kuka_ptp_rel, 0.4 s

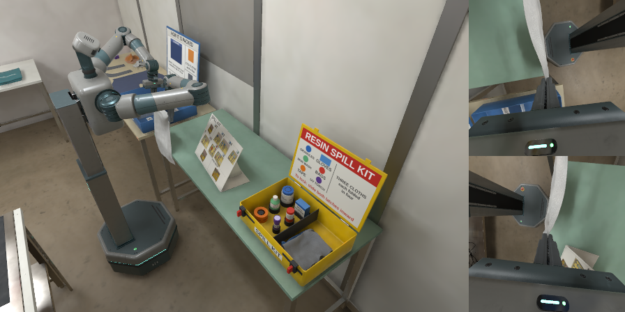R joints 98 34 -100 130 -80 78 5, 404 -104 1108, -16 5 -98, 99 -2 -17, 2. L joints 112 38 -119 131 -75 66 -7, 409 157 1108, -17 -5 -98, -99 2 17, 2. Torso joints 853. Base. Camera -177 -1665 2094, 43 65 -63, 81 -58 -4

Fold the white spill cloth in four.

R: PTP_REL {A1 -1.40, A2 -0.19, A3 -0.69, A4 -5.23, A5 -4.27, A6 -0.01, A7 -3.99}
R: GRIP(0.0)
L: PTP_REL {A1 -1.65, A2 -1.31, A3 -0.81, A4 -5.37, A5 -3.68, A6 -0.65, A7 -2.64}
L: GRIP(0.1)
